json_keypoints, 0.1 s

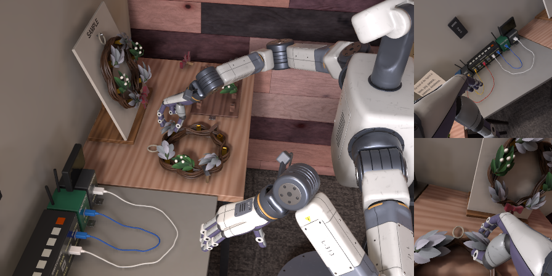R 633 -207 66, 14 25 -96, 92 -39 3, 36, tips 20 22 124, 23 73 125, 6 72 124, -10 43 56, -22 42 51. L 380 403 285, 0 0 -100, -100 0 0, 96, tips 15 12 123, 21 -106 124, 4 -106 125, -13 -107 122, -28 -104 102. Base. Camera 371 1054 1141, 8 -75 -66, -99 -12 1
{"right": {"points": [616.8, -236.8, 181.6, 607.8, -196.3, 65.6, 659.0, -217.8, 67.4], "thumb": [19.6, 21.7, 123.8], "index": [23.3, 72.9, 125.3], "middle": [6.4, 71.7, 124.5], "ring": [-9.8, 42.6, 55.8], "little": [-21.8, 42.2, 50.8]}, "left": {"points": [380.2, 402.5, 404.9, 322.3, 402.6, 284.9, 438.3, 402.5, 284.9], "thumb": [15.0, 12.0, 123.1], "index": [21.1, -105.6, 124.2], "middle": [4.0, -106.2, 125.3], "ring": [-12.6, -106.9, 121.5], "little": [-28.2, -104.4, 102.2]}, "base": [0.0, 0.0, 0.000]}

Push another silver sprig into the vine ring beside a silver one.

{"right": {"points": [614.5, -240.7, 168.8, 609.1, -204.7, 52.7, 646.2, -220.4, 53.1], "thumb": [21.5, 64.4, 105.3], "index": [21.1, 49.5, 118.4], "middle": [5.3, 50.1, 116.0], "ring": [-10.0, 42.9, 56.5], "little": [-21.4, 42.2, 50.7]}, "left": {"points": [380.9, 402.4, 404.3, 322.8, 402.5, 284.3, 438.8, 402.5, 284.3]}, "base": [0.0, 0.1, 0.001]}
